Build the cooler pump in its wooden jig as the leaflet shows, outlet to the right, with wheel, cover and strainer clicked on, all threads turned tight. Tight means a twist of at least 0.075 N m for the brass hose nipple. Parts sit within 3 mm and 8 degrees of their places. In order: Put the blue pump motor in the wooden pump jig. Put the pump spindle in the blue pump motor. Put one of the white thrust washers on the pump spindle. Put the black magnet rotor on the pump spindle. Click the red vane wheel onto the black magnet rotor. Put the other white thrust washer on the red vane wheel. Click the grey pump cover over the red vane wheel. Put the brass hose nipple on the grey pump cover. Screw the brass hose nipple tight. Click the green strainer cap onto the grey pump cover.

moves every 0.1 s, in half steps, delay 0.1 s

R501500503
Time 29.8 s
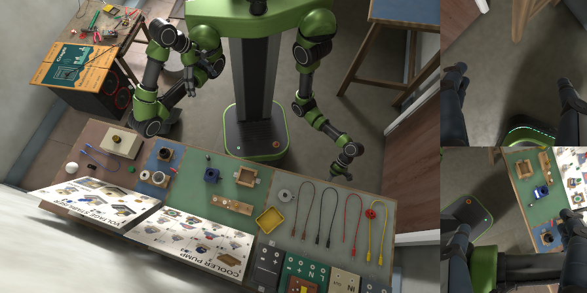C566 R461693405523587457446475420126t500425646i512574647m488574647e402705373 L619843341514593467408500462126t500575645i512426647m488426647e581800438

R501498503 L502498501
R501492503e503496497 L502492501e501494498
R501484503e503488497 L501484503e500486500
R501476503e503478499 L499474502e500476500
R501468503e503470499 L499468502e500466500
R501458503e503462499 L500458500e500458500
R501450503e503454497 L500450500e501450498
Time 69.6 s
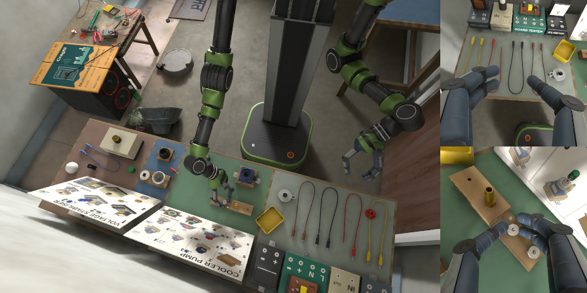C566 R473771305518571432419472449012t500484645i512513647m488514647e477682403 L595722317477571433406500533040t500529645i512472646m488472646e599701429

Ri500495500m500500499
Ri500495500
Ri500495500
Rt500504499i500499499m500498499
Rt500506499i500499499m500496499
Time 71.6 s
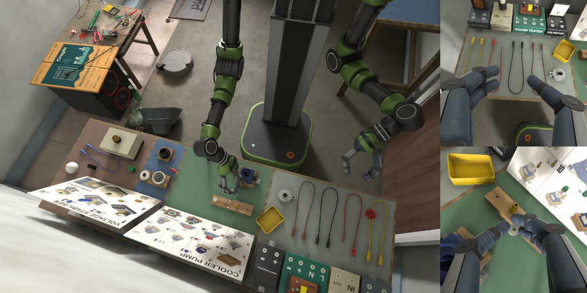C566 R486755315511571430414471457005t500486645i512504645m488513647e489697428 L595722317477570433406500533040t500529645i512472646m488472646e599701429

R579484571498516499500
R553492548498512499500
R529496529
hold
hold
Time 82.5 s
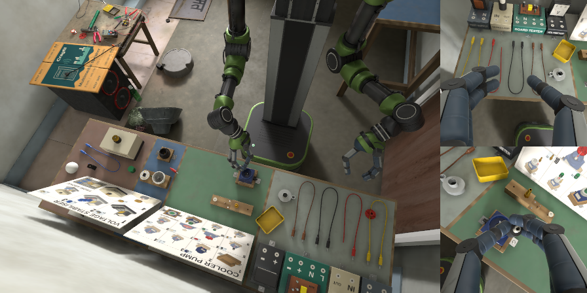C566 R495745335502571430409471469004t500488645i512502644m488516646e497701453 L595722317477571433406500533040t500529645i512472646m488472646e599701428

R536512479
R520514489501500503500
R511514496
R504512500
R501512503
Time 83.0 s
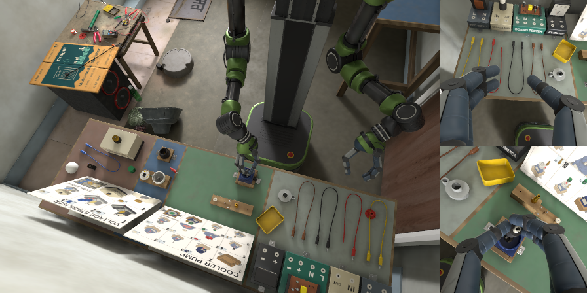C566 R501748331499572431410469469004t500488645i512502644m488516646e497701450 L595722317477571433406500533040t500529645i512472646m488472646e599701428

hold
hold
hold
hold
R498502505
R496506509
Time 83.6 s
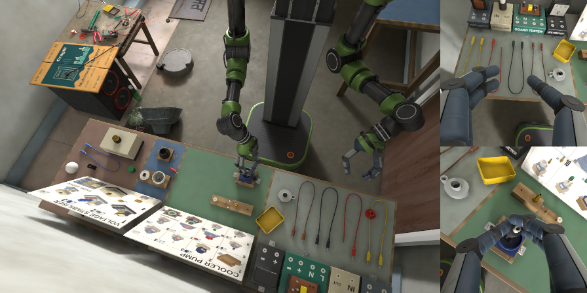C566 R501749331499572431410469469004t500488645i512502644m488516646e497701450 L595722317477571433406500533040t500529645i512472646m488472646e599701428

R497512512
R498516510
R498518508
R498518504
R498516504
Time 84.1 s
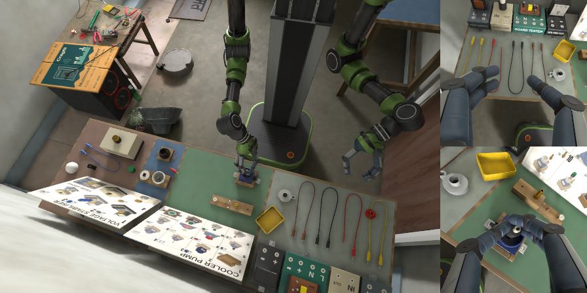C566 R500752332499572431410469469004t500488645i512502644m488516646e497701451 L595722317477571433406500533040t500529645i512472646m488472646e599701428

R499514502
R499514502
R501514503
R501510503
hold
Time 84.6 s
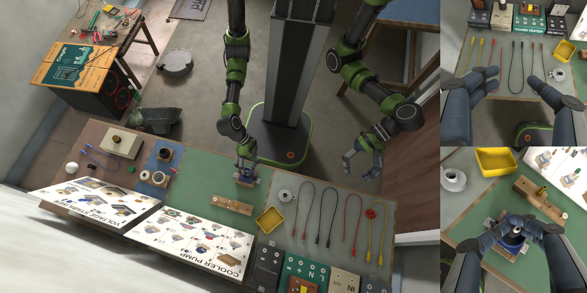C566 R500755333499572431410469469004t500488645i512502644m488516646e497701451 L595722317477571433406500533040t500529645i512472646m488472646e599701428

hold
hold
Rt500504499m500492497
Rt500501500m500497499
Rt500499500i500501500m500501500
Rt500498500i500502500m500502500
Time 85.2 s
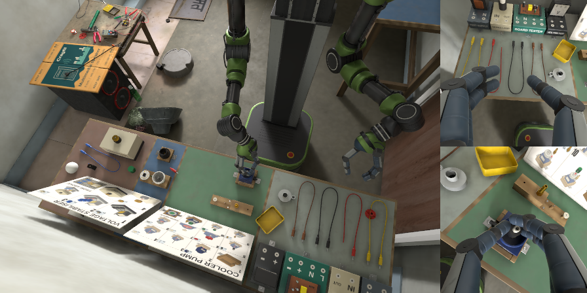C566 R500756333499572431410469469005t500487646i512502644m488517646e497701451 L595722317477571433406500533040t500529645i512472646m488472646e599701428

Rt500497499i500504500m500503500
Rt500495500i500505501m500504500
Rt500490500i500515502m500507500
Rt500489500i500515502m500504500
Rt500488501m500501500
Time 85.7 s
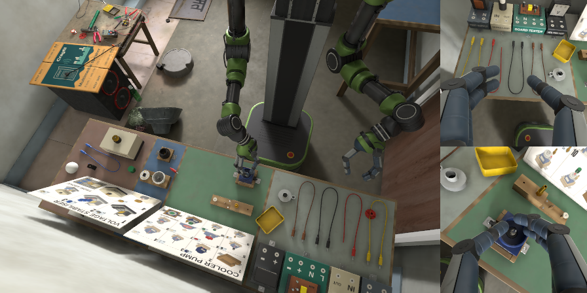C566 R500755333499572431410469469017t500483644i512512645m488523646e497701451 L595722317477571433406500533040t500529645i512472646m488472646e599701428

Rt500489501i500507501
R501498503t500489502 L502502501t500496500i500504500m500504500
R503482503m500499500 L513518491500502496500t500489500i500511500m500511500
R500462504t500490503 L525540479497506492500t500489500i500511500m500511500
R485440513499506497500t500496502 L542568462497508488500t500495499i500503500m500503500
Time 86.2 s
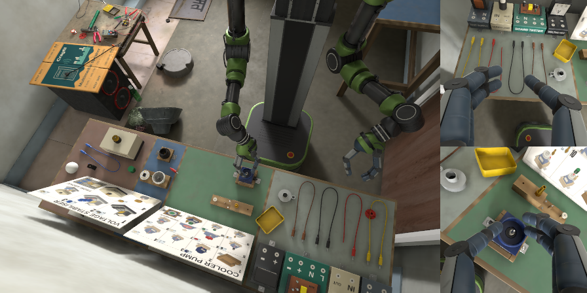C566 R500754333499572431410469469031t500473645i512521646m488522646e497701451 L596723316477571433406501533028t500522646i512478646m488478646e599701428

R462426526499512493500t500504500 L552588449495510482500t500484493i500512496m500512496
R434430544498520490500t500506499 L560602442494512480500t500496499i500503499m500503499
R411440560498528486500t500505499 L563608439495514478500t500486495i500512497m500512497
R396448569496532485500t500503500 L564612437495514478500t500506504i500498502m500498502
R390454573494534484500 L564612437496514476500t500497500i500503500m500503500
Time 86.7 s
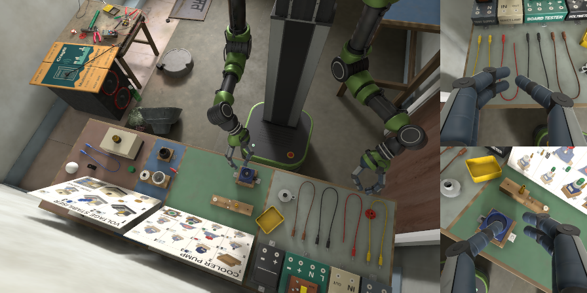C566 R490742339496572431406474479029t500476645i512521646m488522646e498701456 L606741305480571432409513540003t500509642i512489644m488489644e602701418

R390454573494536484500 L564610437494512475500t500509503i500495502m500495502
R388456572494536484500 L562604441495512478500t500506502
R388456572496536485500 L554590450496510480500t500506502
R387456574496536485500 L542572460496508485500i500498501m500498501
R387454574496536485500 L527544475
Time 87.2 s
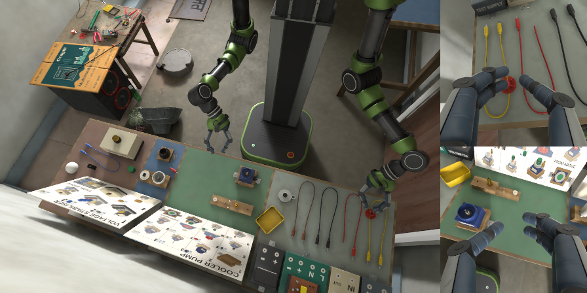C566 R468733353488570430401485502028t500477646i512521646m488522646e503701464 L618762293484571431416527547015t500517645i512485646m488485646e609700403

R389456575497536483500 L514522489499502493500
R390456573496534485500
R396460569496532485500 L502500501
R409464560497528488500
R428472546498524490500
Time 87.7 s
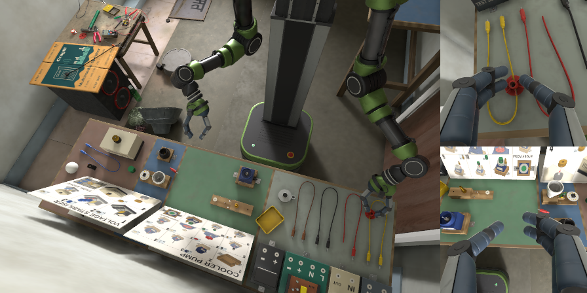C566 R447725367480570432403496524028t500477646i512521646m488522646e506701463 L621766291486571431418531548016t500517645i512484647m488484647e611698398

R454482529
R475490517
hold
R496498505500502500500
hold
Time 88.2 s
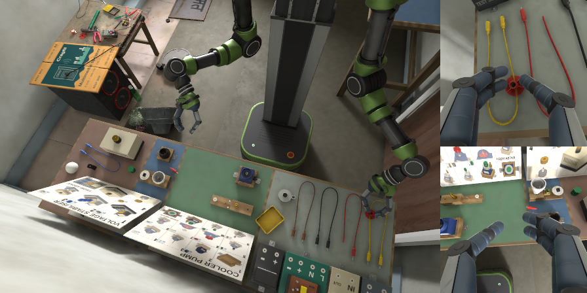C566 R439722371477571433405500532028t500477646i512521646m488522646e506701461 L621766291486571431418531548016t500517645i512484647m488484647e611698398

hold
L505514498
L511528494
L511538494
L508540497
L503528499500498500500
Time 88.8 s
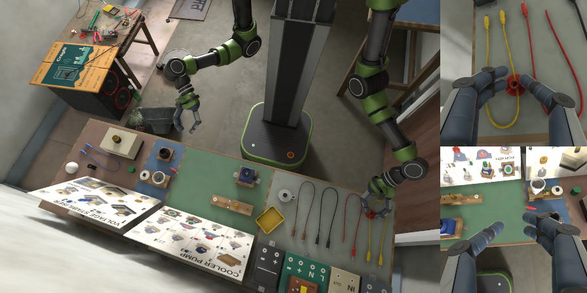C566 R439722371477571433406500533028t500477646i512521646m488522646e506701461 L622770290486571431418530548016t500517645i512484647m488484647e612698396

R501498503
hold
Lt500496500i500504500m500504500
Lt500495500i500505500m500505500
Lt500495500i500505500m500505500
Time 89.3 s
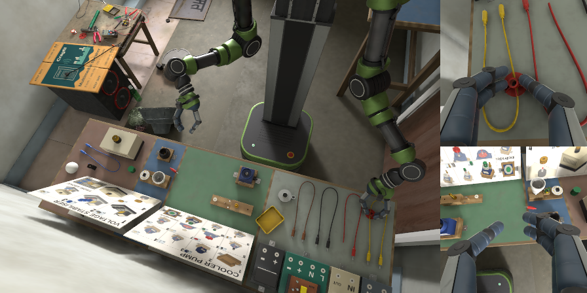C566 R439722371477571433406500533028t500477646i512521646m488522646e506701461 L622773290486571431417531548013t500515646i512485647m488485647e613697394

Lt500499500i500505500m500506500
Li500505500m500501500
Li500505500m500501499
Li500506500
Lt500496498i500502499m500506498
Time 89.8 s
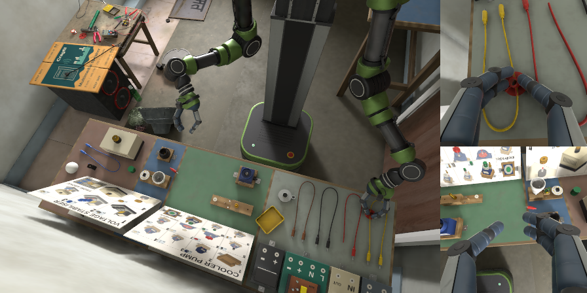C566 R439722371477571433406500533028t500477646i512521646m488522646e506701461 L622773290486571431417531548008t500514646i512492647m488486647e613697394

Lt500493498i500502498m500508498
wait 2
Lt500495498m500508497
hold
Lt500496498
hold
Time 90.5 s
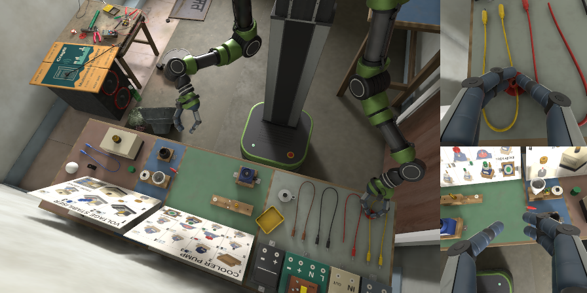C566 R439722371477571433406500533028t500477646i512521646m488522646e506701461 L622773290486571431418531548004t500512645i512495645m488487647e613697394

hold
L501494503
L501488503
L501476503
L499468502
L499462502
L499462502
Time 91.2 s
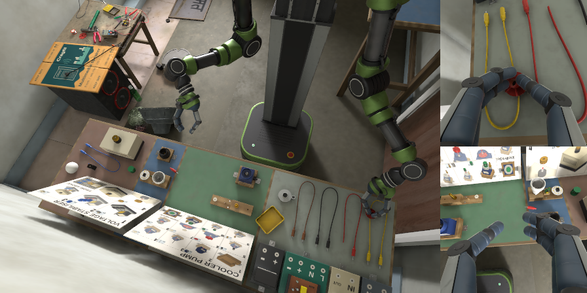C566 R439722371476571433406500533028t500477646i512521646m488522646e506701461 L622770290486571431417530548004t500512645i512495645m488487647e612698395

L500470500
hold
hold
hold
hold
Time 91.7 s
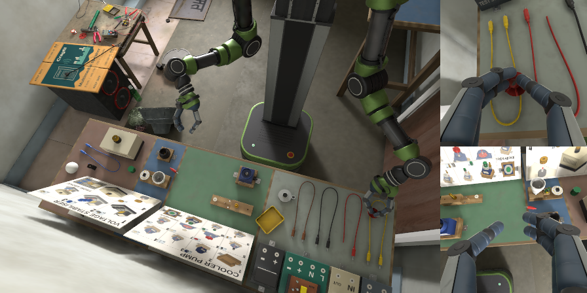C566 R439722371477571433406500533028t500477646i512521646m488522646e506701461 L622766290486571431417530548004t500512645i512495645m488487647e612698397

L497476503
L488456508
L459438517498504499500
L425436530500508500500
L395442538497510501500
L375452546499512502500
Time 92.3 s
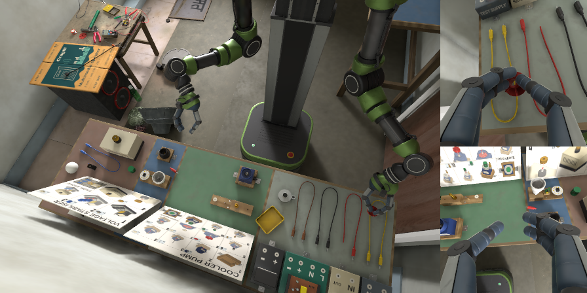C566 R439722371476571433406500533028t500477646i512521646m488522646e506701461 L618758291486571431418531549004t500512645i512495645m488487647e609699401

R499500502 L368464549499512502500
L362472551500514500500
L362478551500514500500
L361482553499514502500
L361486553499514502500
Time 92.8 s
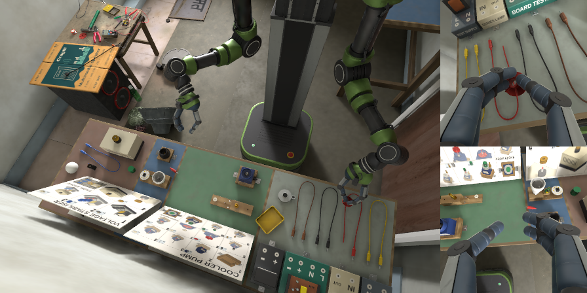C566 R439722371476571433406500533028t500477646i512521646m488522646e506701461 L592751300480571432422531555004t500512645i512495645m488487647e603701413

L360486552499514502500
L360486552499514502500
L360486552499514502500
L360486551499514502500
L361488553499514502500
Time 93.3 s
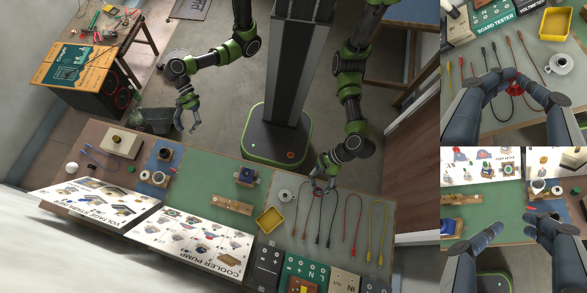C566 R439722371476571433406500533028t500477646i512521646m488522646e506701461 L565748310475571434427531561004t500512645i512495645m488487647e602701422

L360488552499514502500
L360488552499514502500
L360488551500514500500
L360488551499514502500
L360492551500514500500
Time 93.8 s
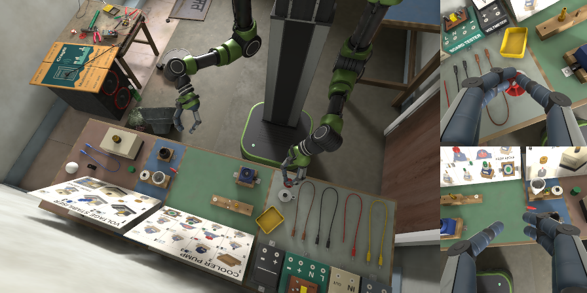C566 R439722371476571433406500533028t500477646i512521646m488522646e506701461 L537746320469571436433531567004t500512645i512495645m488487647e603701422

L361498553501514503500
L364506552501514503500
L371514551501512503500
L389518542500512500500
L412520534500510500500
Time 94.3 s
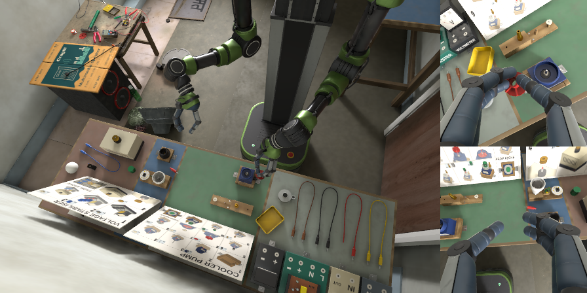C566 R439722371477571433406500533028t500477646i512521646m488522646e506701461 L510746329464571439439531573004t500512645i512495645m488487647e598701415

L444518523
L473518512
L491518505
L499516502
L502514501
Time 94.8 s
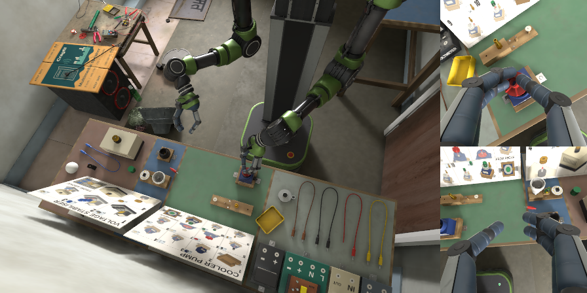C566 R439722371477571433406500533028t500477646i512521646m488522646e506701461 L499750334461571441442531575004t500512645i512495645m488487647e594701412

L502510501
hold
hold
hold
L501500503
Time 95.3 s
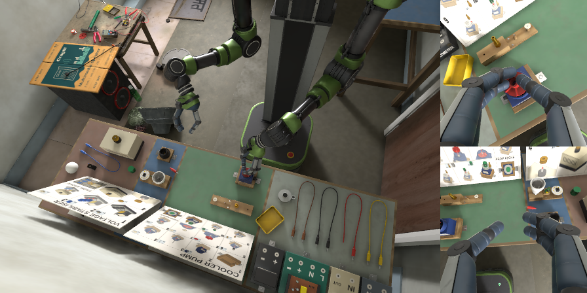C566 R439722371477571433406500533028t500477646i512521646m488522646e506701461 L498753334461571441442531575004t500512645i512495645m488487647e594701412

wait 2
L500502504494500495500
L498504504489500491500
L498506505489500491500
L498506504
L501508503
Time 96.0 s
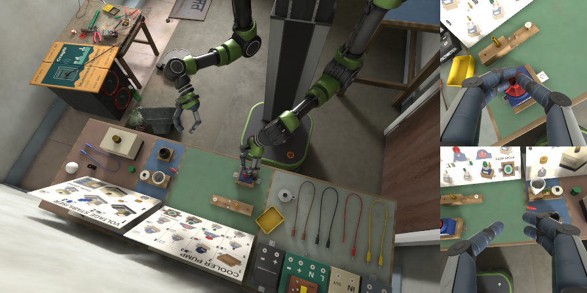C566 R439722371477571433406500533028t500477646i512521646m488522646e506701461 L498754334464569438443537574004t500512645i512495645m488487647e593701412

L502508501
L502508501t500496499m500509497
L502506501
L502508501t500498500i500499501m500507498
L502510501i500499500
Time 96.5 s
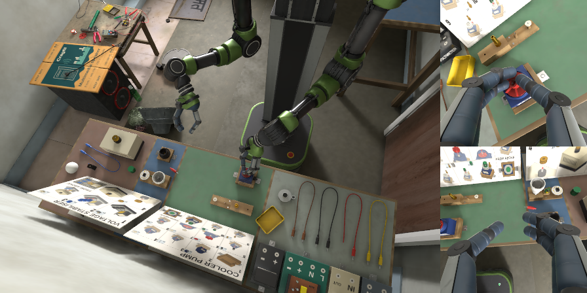C566 R439722371477571433406500533028t500477646i512521646m488522646e506701461 L498755334464569437443537573003t500512645i512495645m488487647e593701412

Lm500508497
Lt500496498i500501499
hold
hold
hold
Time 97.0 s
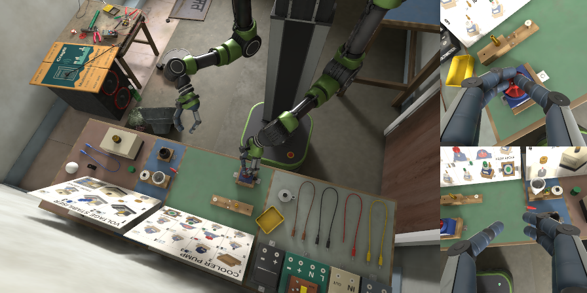C566 R439722371477571433406500533028t500477646i512521646m488522646e506701461 L498755334464569437443537573001t500509644i512495645m488487647e593701412

hold
L503498503t500500501i500499500m500503499
L503496503i500499501
L501488503t500502501i500498501m500501500
L501480503t500501500i500499501m500502500
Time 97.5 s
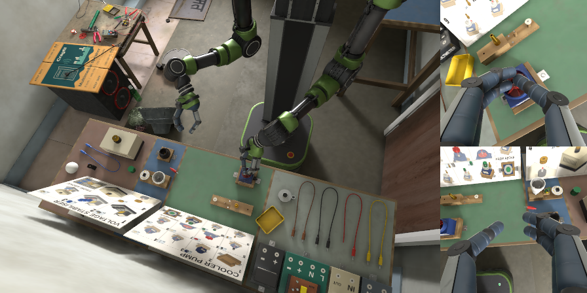C566 R439722371477571433406500533028t500477646i512521646m488522646e506701461 L498756334464569437443537573000t500508644i512494645m488492646e593701412

L501474503
L502474501
Lt500502501i500499501m500499501
Lt500498502i500502501m500503501
hold
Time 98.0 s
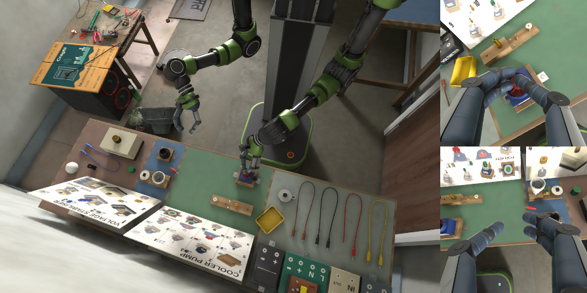C566 R439722371477571433406500533028t500477646i512521646m488522646e506701461 L498752334464569437443537574000t500509644i512493646m488493646e594701412

Lt500496500
Li500503499m500502499
Lt500495497i500505498m500505498
Lt500495498
Lt500496498m500504499
Lt500498499i500502499m500502499
L502498501508498497500
L500496500521494492500
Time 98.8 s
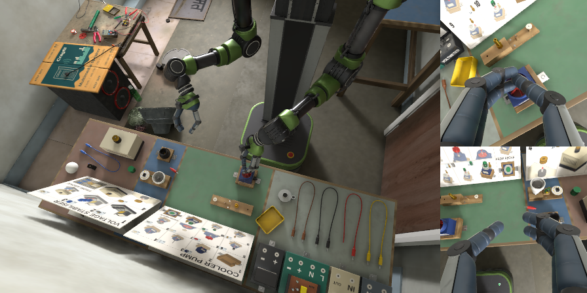C566 R439722371477571433406500533028t500477646i512521646m488522646e506701461 L498752334464569437443537573000t500506645i512497646m488497646e593701412

L498496499537488486500
L496496498551482479500
L497494497562478475500
L497492497568476472500
L497492497569476470500
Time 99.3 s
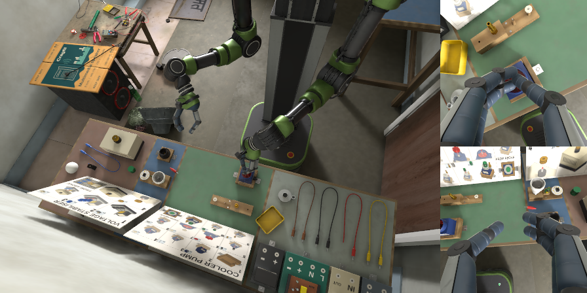C566 R439722371477571433406500533028t500477646i512521646m488522646e506701461 L498752334478587457439522576000t500506645i512497646m488497646e586699405

L497494497568478472500
L499494497560480475500
L501494498550484481500
L500498500534488487500
L502508501
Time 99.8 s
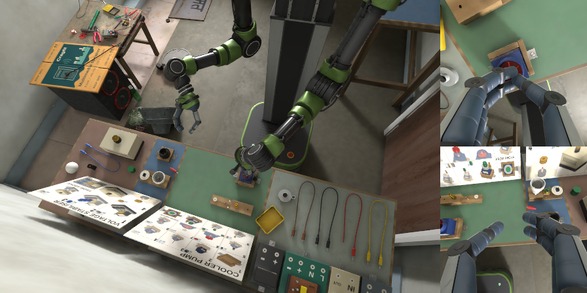C566 R439722371477571433406500533028t500477646i512521646m488522646e506701461 L497752334498600494431503572000t500506645i512497646m488497646e572691388

L502514501
L502520501
L502518501500500500500
L502520501
L502518501
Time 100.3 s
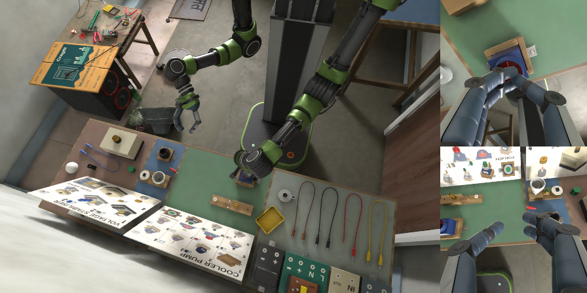C566 R439722371477571433406500533028t500477646i512521646m488522646e506701461 L497755334500600500430500571000t500506645i512497646m488497646e569688384

L502518501
L502518501m500501500
L504522502
L505526502
L505530502t500497499
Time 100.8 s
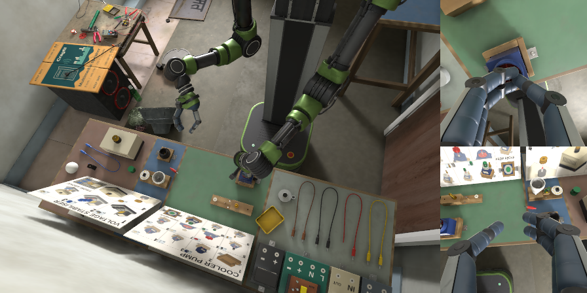C566 R439722372477570433406500533028t500477646i512521646m488522646e506701461 L497757334500600500430500571000t500507645i512499645m488500644e568688384

L505528502
Lt500491496i500505498m500503500
L505526502t500481489i500513493m500511495
Lt500473483i500520489m500517491
Li500520489m500518489
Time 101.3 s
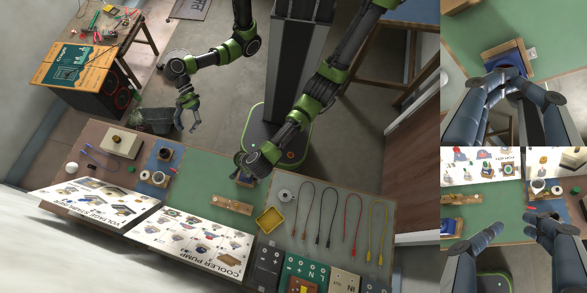C566 R439722372477570433406500533028t500477646i512521646m488522646e506701461 L497758334499600500430500571000t500504643i512499644m488500644e568687383

Lt500478487i500518491m500516491
Lt500483491i500514493m500512493
Lt500486493i500511495m500509495
Lt500490496i500508497m500506497
Lt500494498i500505499m500503499
Lt500498500i500502500m500500501
L506512501t500499501i500501501m500499501
L508500502
L506490501
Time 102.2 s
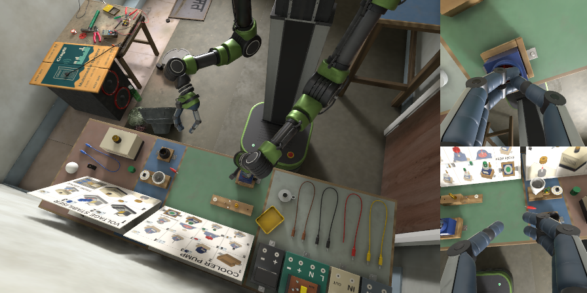C566 R439722372477570433406500533028t500477646i512521646m488522646e506701461 L497758334499600499430500571000t500504643i512499645m488501644e568687383

Rt500501500m500499500 L506482501
R508508486501496503500 L506466501
R517520468502492505500 L511450501i500501499
R527538442502486510500 L532440497494496504500i500502499
R536554417501482512500 L565442492488492508500t500496498i500503498m500502499
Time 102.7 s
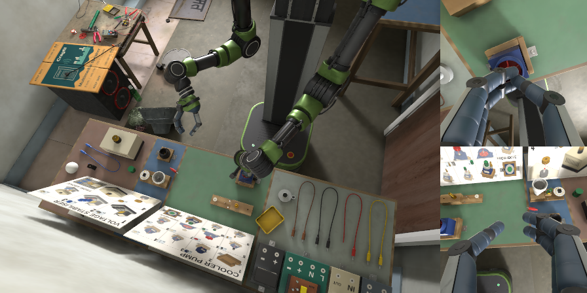C566 R440724368477571433405498531026t500478646i512521646m488521646e505701461 L498753334500600500430500571000t500504644i512498646m488499645e569688384

R541566400502478514500 L598448488482488511500t500495498i500504498m500503499
R545572391502476514500 L621456485478486514500
R547574387504476515500 L633460484475484515500t500494497i500505497m500504498
R546576385504476515500 L638462482473482516500t500495498i500504498
R546576385504476515500 L638462482473482516500t500501500i500500499m500499500
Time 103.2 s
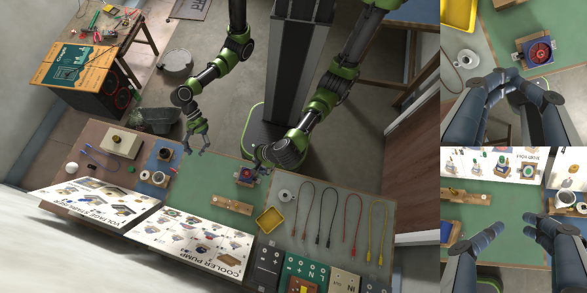C566 R447737349480570432402489517026t500478646i512521646m488521646e498701456 L517743331492599487424502565000t500503644i512498646m488499645e583696395

R546576385504474515500 L638462482473482516500i500499500
R546576385504474515500 L638462482473482516500
R546576385504474515500 L638462482473482516500m500499500
R545574387502476514500 L638462482473482516500
R545572391502476514500 L638464482474482514500
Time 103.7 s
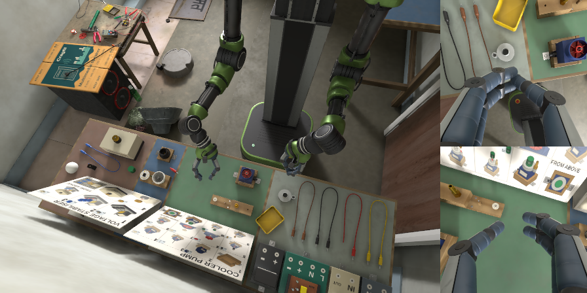C566 R456752326485570431402479500026t500478646i512521646m488521646e490700442 L543736326483593468416504555000t500504644i512497646m488498645e598701411

R540564404503478512500 L637464484474482514500t500501500
R534552421503482512500 L635464483474482514500
R522534446503486508500 L635464483473484516500
R513518471 L635462483471484515500
L634464482474484514500m500499501
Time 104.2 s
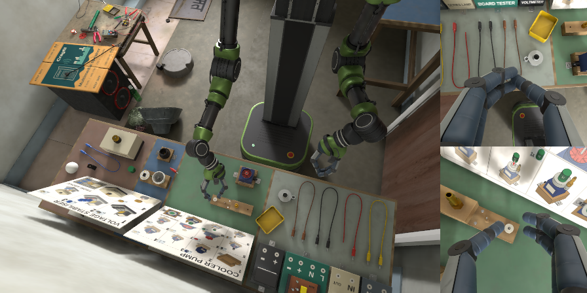C566 R463763309488571430405471487026t500478646i512521646m488521646e484695424 L569729322478584450410502544000t500505644i512497646m488498645e602701425

L629464482474482514500t500501500
L613470483477484512500
L594474488480486511500m500498500
L563482491486490507500t500501500
L537490497
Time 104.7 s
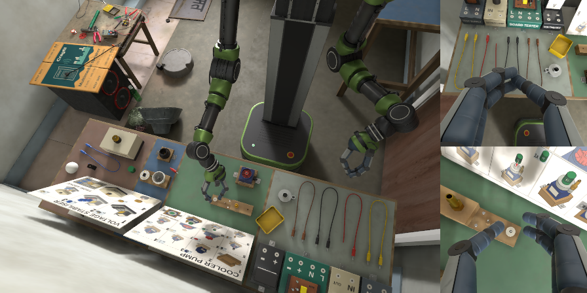C566 R463764308489571430405471486026t500478646i512521646m488521646e484694421 L592722318476572435406500535000t500505644i512497646m488498645e599701429

hold
hold
hold
R499514502
R500530500498502499500
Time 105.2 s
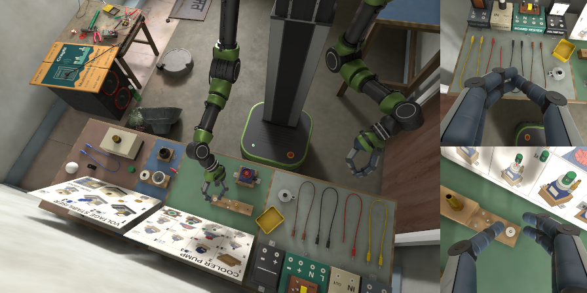C566 R463764308489571430405471486026t500478646i512521646m488521646e484694421 L595722318477571433406500533000t500505643i512497646m488497645e598701429

R500538500
R499538502
R501526503500500500500
hold
hold
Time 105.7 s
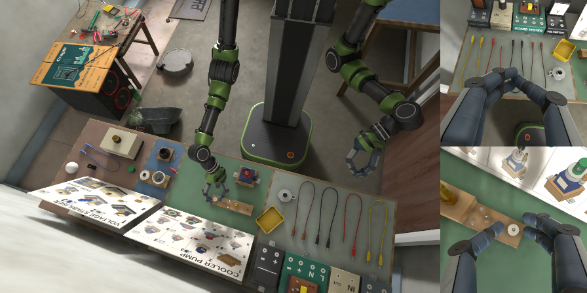C566 R463770308488571430405471487026t500478646i512521646m488521646e483693419 L595722318477571433406500533000t500505643i512497646m488496645e598701429

Rt500505500i500496500m500496500
hold
Rt500506500i500495500m500496500
Rt500506500i500495500m500496500
Rt500506500i500495500m500496500 Lm500500501
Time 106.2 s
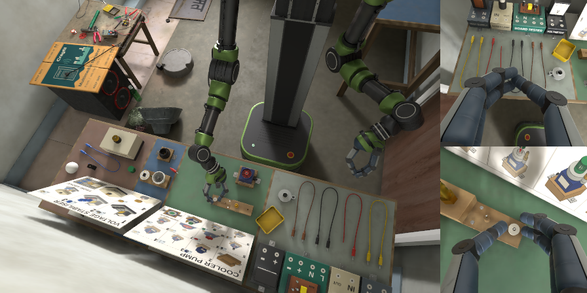C566 R463771308488571430405471487017t500483646i512517646m488517646e483692419 L595722318477571433406500533000t500505643i512497646m488496645e598701429

Rt500506500i500495500m500496500
Rt500503500i500495500m500498500
Rt500500499i500495500m500501500
Ri500495500
Ri500495500
